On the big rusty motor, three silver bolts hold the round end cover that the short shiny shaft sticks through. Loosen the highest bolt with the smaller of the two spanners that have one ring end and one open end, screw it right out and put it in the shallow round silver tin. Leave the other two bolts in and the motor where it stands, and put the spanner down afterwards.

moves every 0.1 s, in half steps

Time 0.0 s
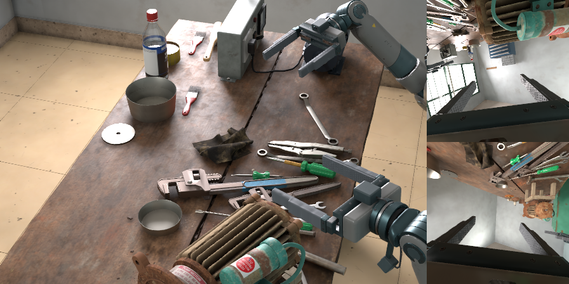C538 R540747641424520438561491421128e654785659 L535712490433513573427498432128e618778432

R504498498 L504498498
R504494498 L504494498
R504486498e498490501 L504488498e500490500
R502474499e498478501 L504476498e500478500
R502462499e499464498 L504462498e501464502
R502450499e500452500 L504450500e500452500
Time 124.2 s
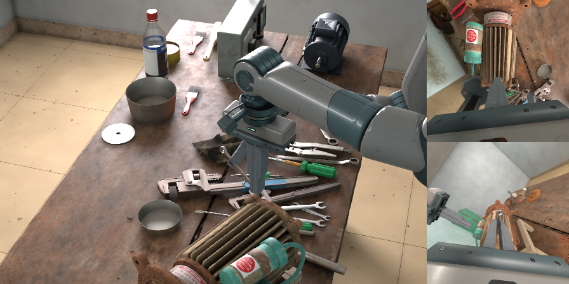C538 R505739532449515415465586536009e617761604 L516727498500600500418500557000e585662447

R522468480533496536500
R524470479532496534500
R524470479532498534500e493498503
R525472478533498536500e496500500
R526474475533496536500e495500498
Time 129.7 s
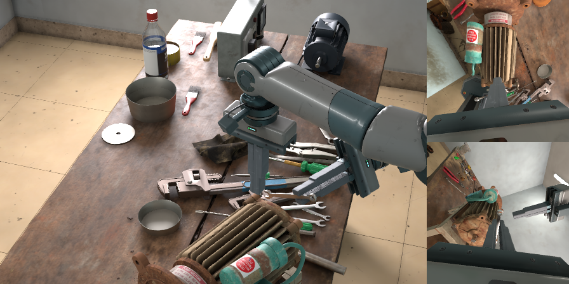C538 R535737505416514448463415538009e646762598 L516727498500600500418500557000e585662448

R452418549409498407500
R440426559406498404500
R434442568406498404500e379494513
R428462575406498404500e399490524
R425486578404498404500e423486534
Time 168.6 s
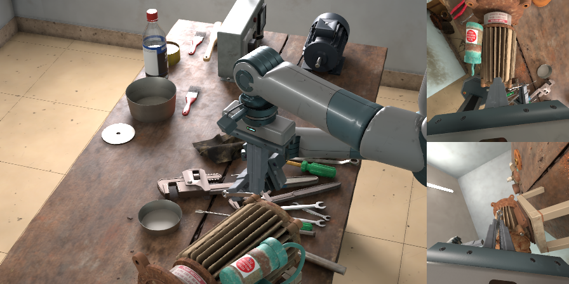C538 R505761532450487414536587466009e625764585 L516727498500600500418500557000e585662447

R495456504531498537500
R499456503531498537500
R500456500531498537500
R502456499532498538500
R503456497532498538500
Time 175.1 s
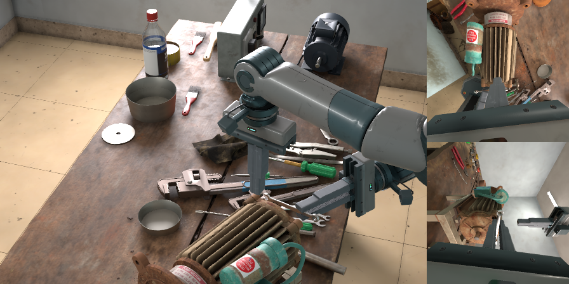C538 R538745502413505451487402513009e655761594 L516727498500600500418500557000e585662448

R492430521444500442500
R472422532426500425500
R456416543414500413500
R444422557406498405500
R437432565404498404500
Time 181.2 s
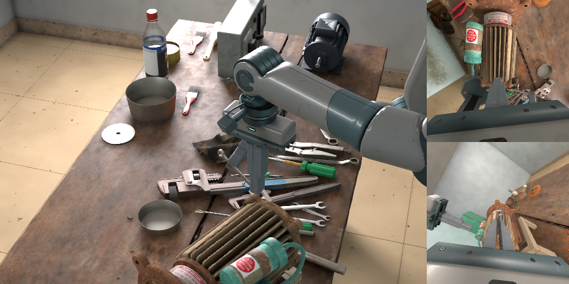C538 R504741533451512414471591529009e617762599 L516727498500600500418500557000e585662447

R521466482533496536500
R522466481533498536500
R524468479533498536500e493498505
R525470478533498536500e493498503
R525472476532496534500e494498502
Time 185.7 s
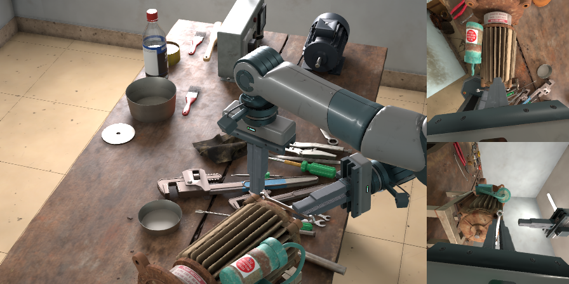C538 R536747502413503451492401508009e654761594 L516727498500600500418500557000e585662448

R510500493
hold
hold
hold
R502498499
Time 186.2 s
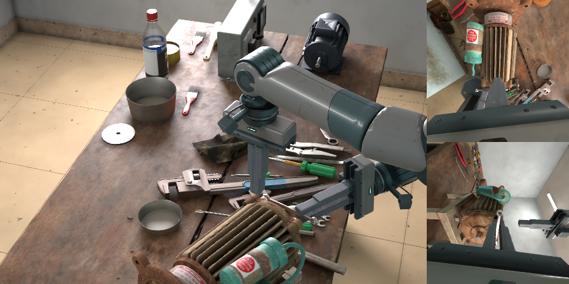C538 R537747501413504451492401508009e655761593 L516727498500600500418500557000e585662447

R505490502494500496500
R511476506483500486500
R508458514469502468500
R499440518452502451500
R482424528436500434500
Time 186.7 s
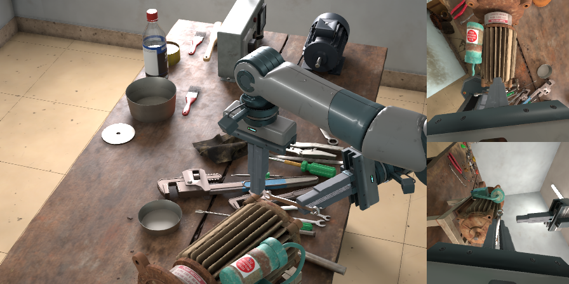C538 R538742503413509451477406523009e652762595 L516727498500600500418500557000e585662448

R464414538418500418500
R450414550410498408500
R441424560406498404500
R434442568406498404500e370498502
R428462575404500404500e390492513
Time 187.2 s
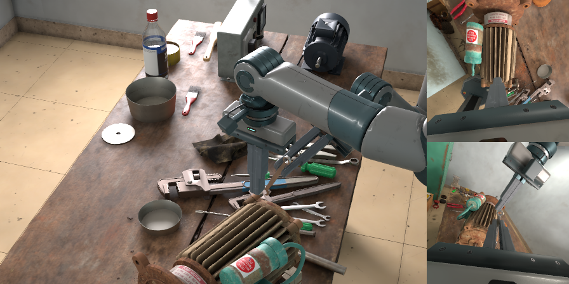C538 R526726514426528438432468566009e627763595 L516727498500600500418500557000e585662447

R423486579403500403500e414490522
R422510582402500401500e439490525
R424532581400500402500e461492515
R430556574400502400500e481496497
R440576563400502400500e496500480
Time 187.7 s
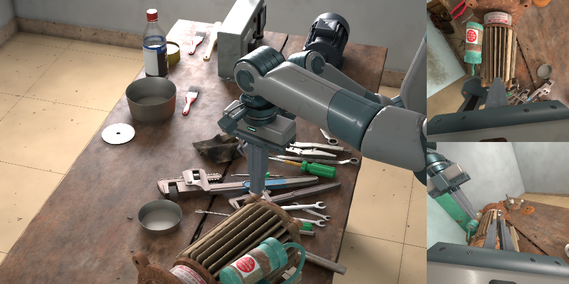C538 R509730531447523418445564554009e615762599 L516727498500600500418500557000e585662447

R454594549400502400500e503504462
R471608532400502400500e510506448
R487618516400502400500e518508436
R506620498401502397500e527506427
R524618479401502397500e538506418
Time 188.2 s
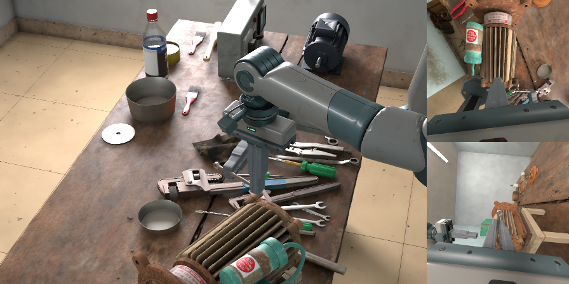C538 R502753538454494411512599488009e618763588 L516727498500600500418500557000e585662447

R538606466405500402500e546504415
R544588457416500412500
R546564456429500428500
R540544463446500445500
R531528471461500460500
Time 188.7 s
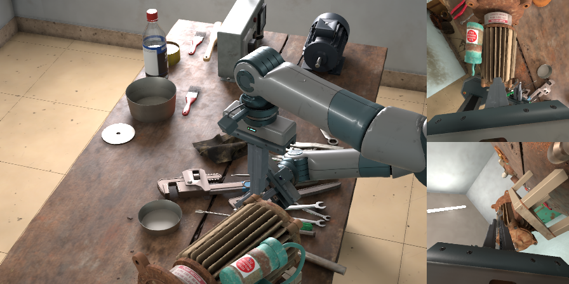C538 R510771530444475421561552440009e629763572 L516727498500600500418500557000e585662447

R515512478
R504502483492500491500
R496498486
R496496491
R498496494500500500500
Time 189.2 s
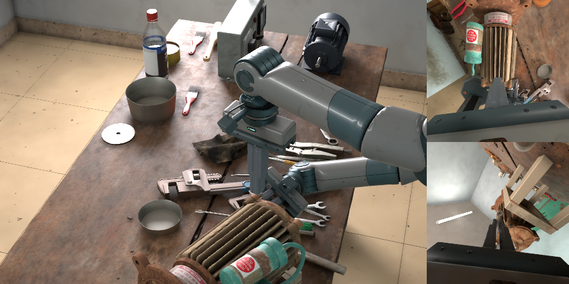C538 R511773527441473424565540436009e631763569 L516727498500600500418500557000e585662447

hold
hold
hold
R506492498
R508486494
R509484492498498501500
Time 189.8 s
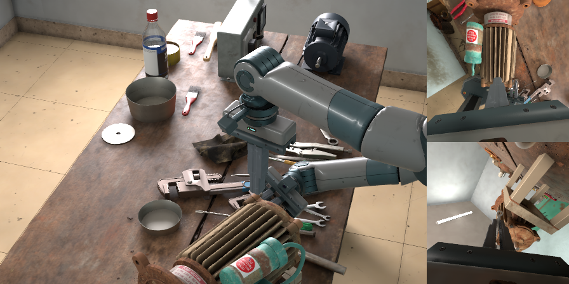C538 R511772526441473424566540436009e631763568 L516727498500600500418500557000e585662447

R509482492e505500507
R509482492e506502515
R508484494501500502500e508502518
R504488498504500505500e501502517
R501488502506500508500
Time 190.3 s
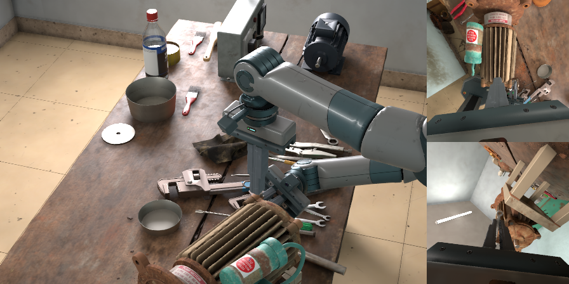C538 R512770525442474423566540436009e634763571 L516727498500600500418500557000e585662447

R496484506512500517500
R492482508518500521500
R488476512525498528500
R485472515530498533500
R483468516534498538500
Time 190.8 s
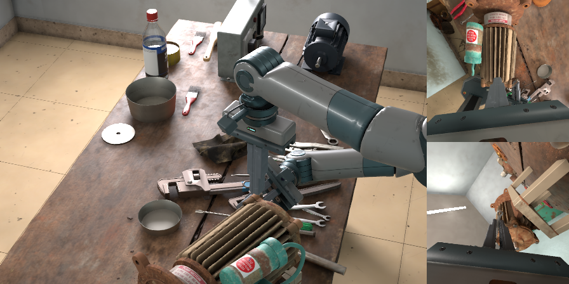C538 R510768528445477420559558443009e630764576 L516727498500600500418500557000e585662447

R485466515532500538500
R486460513532500538500
R488460512532500538500
R489458509534498538500
R492458508534498538500
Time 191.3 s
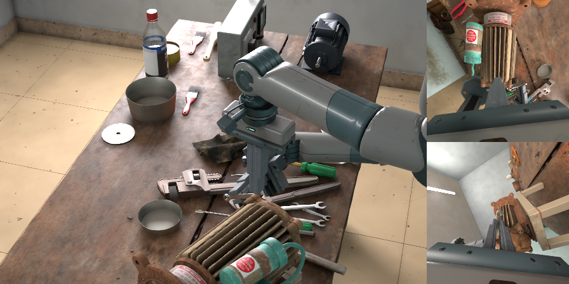C538 R506762532450485415540583462009e625764583 L516727498500600500418500557000e585662447

R493456505531498537500
R495456504531498537500
R499456503531498537500
R500456500532498538500
R502456499531498537500
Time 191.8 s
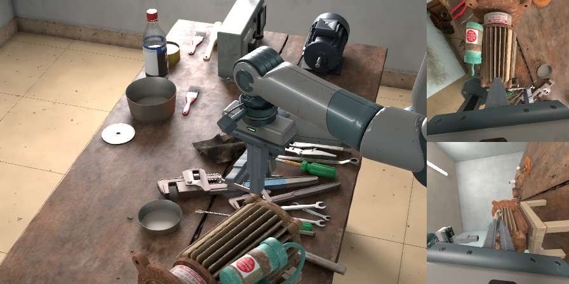C538 R503755534453494412517597485009e621763590 L516727498500600500418500557000e585662447

R503456497531498537500
R507456495531498537500
R508456492533496536500e481496517
R509456492533496536500
R510458489533496536500
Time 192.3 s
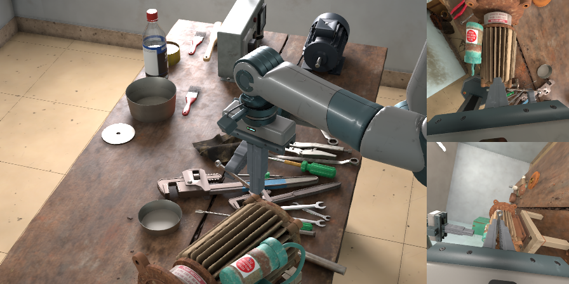C538 R503747534454505412491599510009e618762595 L516727498500600500418500557000e585662447

R514460487531498537500
R516460487531498537500
R518462486533498536500
R519462483533496536500
R521464482532496534500
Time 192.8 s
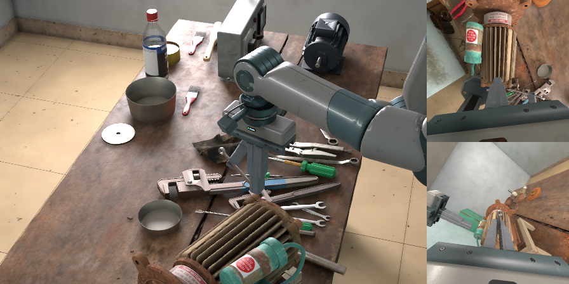C538 R505739532451515414467588534009e617762599 L516727498500600500418500557000e585662447

R522466481532496534500e491498508
R524468479532498534500
R525470478533498536500
R527472477533496536500
R526474475533496536500
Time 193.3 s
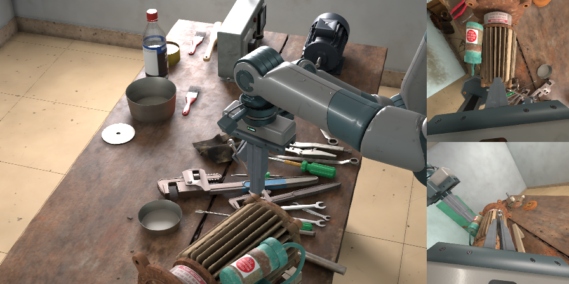C538 R508733529446523419447566553009e616761601 L516727498500600500418500557000e585662447

R528478475532496534500
R528480475532498534500
R530482474532498534500
R530484474535498535500e503502492
R531486471535498535500
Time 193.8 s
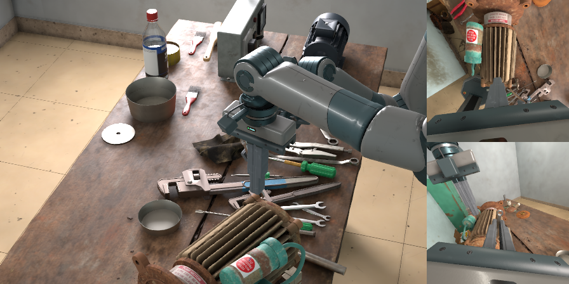C538 R513729524440528425434536566009e617761601 L516727498500600500418500557000e585662447

R531490471535498535500
R531492471535498535500
R532496473535496535500
R532498473535496535500
R532500473535498535500
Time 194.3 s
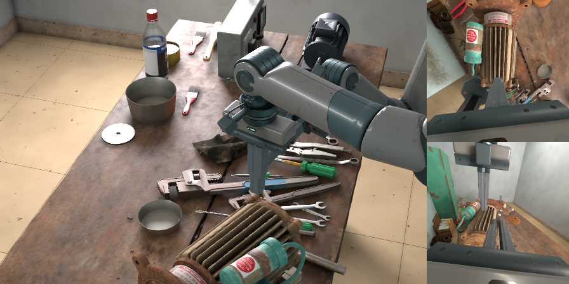C538 R519727519433529432429500570009e620762599 L516727498500600500418500557000e585662447

R532504473535498535500
R530506474535498535500e529504485
R530508474537498534500e531504486
R528512475537498534500e532504488
R528514475537500534500e533502495
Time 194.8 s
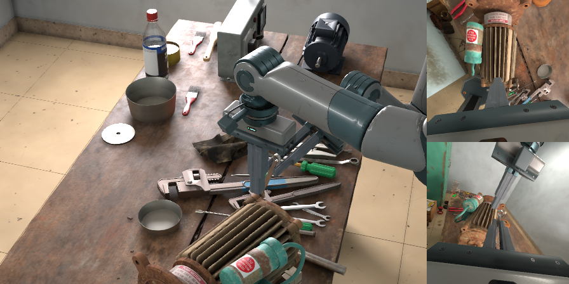C538 R524729514426527439433466566009e627763596 L516727498500600500418500557000e585662447

R526516475537500534500e533502496
R527520477537500534500e535502500
R525522478537498534500e534502503
R524524479537498534500
R522526481537500534500
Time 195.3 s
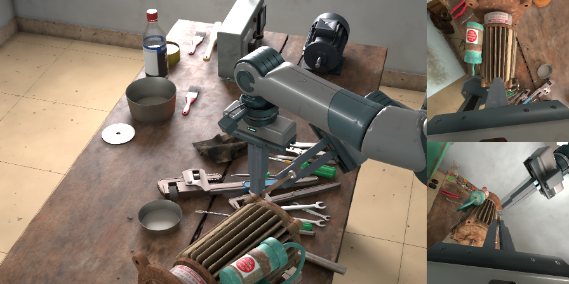C538 R529732509419522445446435553009e635763596 L516727498500600500418500557000e585662448

R521528482537500534500
R520528485537500534500
R518530486537500534500
R517532488537500534500
R513534490537500534500
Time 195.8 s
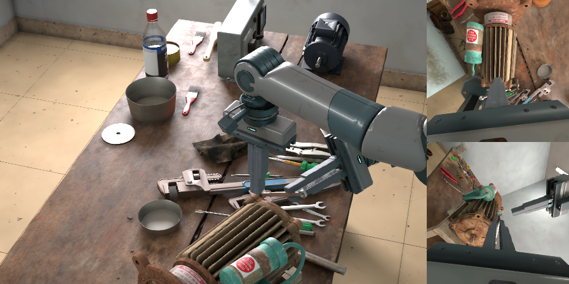C538 R533738506415513450466412534009e644763597 L516727498500600500418500557000e585662448

R511534491537500534500
R510536493537500534500
R507536495537500534500
R506532498533502531500
R502528499529502527500
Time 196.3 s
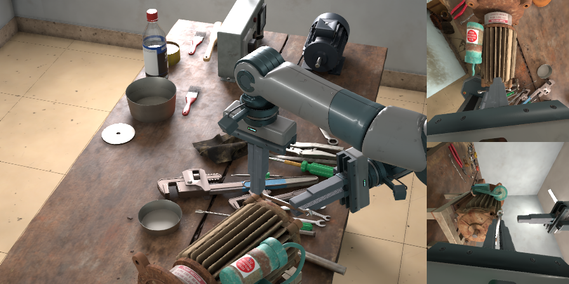C538 R534746504413504451490401511009e651762596 L516727498500600500418500557000e585662448

R501522502522502521500
R501514502517502514500
R501502502505502502500
R503492501494502492500
R506486498488500488500
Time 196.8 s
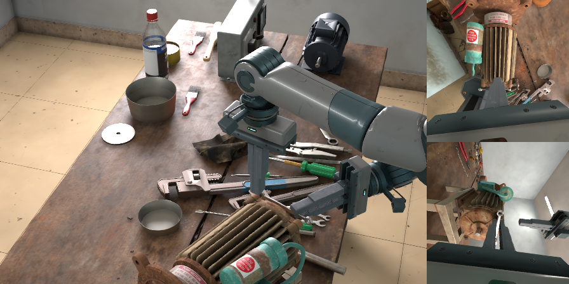C538 R535748503412502452497400503009e654761595 L516727498500600500418500557000e585662448

R510486493489500490500
R517490488
R520494485
R516498487
R509500492
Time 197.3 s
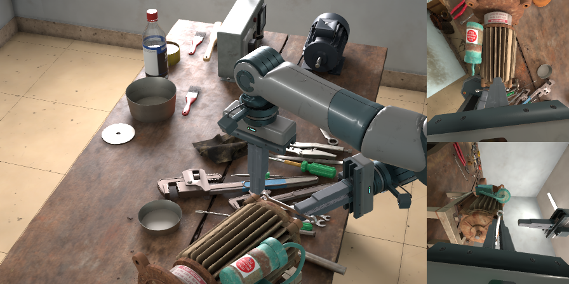C538 R537747502412503452492401508009e655761593 L516727498500600500418500557000e585662448

hold
hold
hold
hold
R509484505489500490500
